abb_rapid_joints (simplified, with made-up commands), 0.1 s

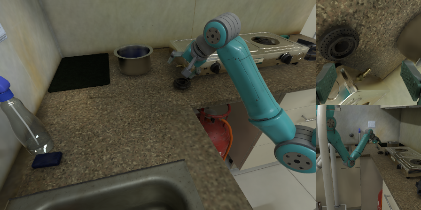R joints -37 22 116 -11 -98 66, 845 354 951, 61 22 -76, 39 75 53, 90. Camera 288 578 1265, 74 -17 -64, -24 -97 -1
MoveAbsJ [-37.0,22.3,115.7,-11.4,-98.4,66.4], v10, fine, tool0;
g_MoveTo 89.6;

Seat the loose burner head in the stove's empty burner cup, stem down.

MoveAbsJ [-38.5,20.8,115.8,-16.1,-97.0,52.0], v200, fine, tool0;
